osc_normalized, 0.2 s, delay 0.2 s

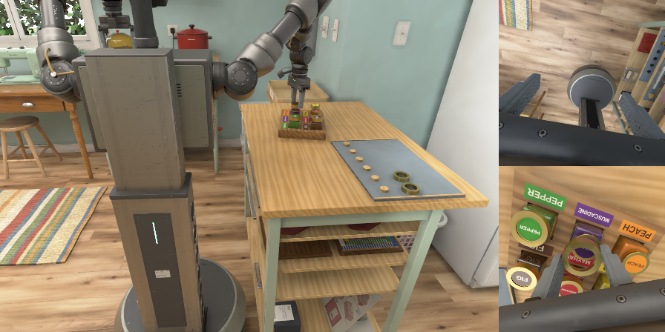R 439 -523 955, -1 0 -100, 93 36 -1, 50. L 536 236 1181, 0 0 -100, 0 -100 0, 110. Base. Camera -893 -234 1390, 87 -5 -49, -6 -100 1

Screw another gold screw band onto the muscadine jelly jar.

[0.000, 0.000, 0.003, 0.000, -0.002, 0.004, 0.31, 0.000, 0.000, 0.000, 0.000, 0.000, 0.000, -1.00, 0.000, 0.000, 0.000]
